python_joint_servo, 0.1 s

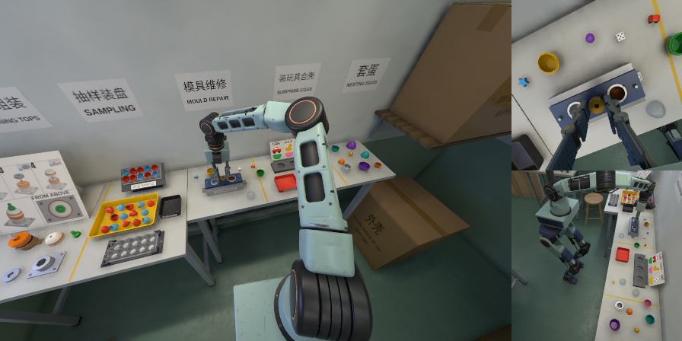R joints 16 65 63 83 -60 69 -121, 572 196 879, -1 0 -100, -6 -100 0, 29. Torso joints 357. Base. Head -9 46. Camera 0 123 1494, 69 -10 -72, -15 -99 0
arm.servo_j([0.273, 1.138, 1.097, 1.443, -1.042, 1.210, -2.117])
arm.gripper.move(0.029)
torso.move(0.357)
base.move(0.000, 0.000, 0.000)
head.move(-0.151, 0.804)

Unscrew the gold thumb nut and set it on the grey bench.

arm.servo_j([0.272, 1.137, 1.095, 1.443, -1.040, 1.209, -2.109])
arm.gripper.move(0.039)
